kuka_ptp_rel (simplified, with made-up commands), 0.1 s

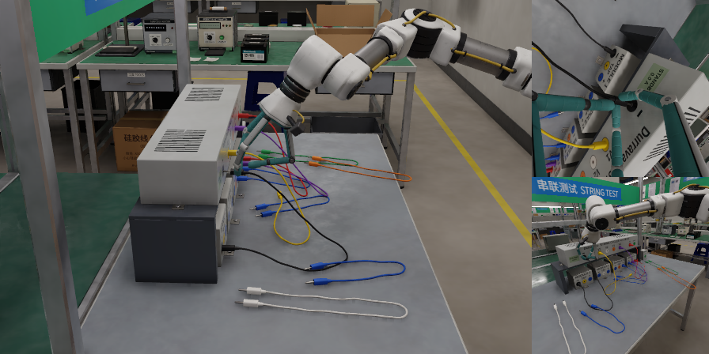R joints 119 16 -108 81 79 -67 69, 847 -7 973, 55 0 -83, 83 0 55, 11, tips 0 -16 168, 10 -3 195, -9 -4 195. Torso joints 221. Base. Camera 736 1152 1460, 4 -92 -40, -100 -4 0

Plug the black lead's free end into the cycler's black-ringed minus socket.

PTP_REL {A1 -0.08, A2 -0.49, A3 -0.25, A4 -1.00, A5 0.40, A6 0.31, A7 -0.54}
GRIP(19.7)
SET_torso({t1 1.0})
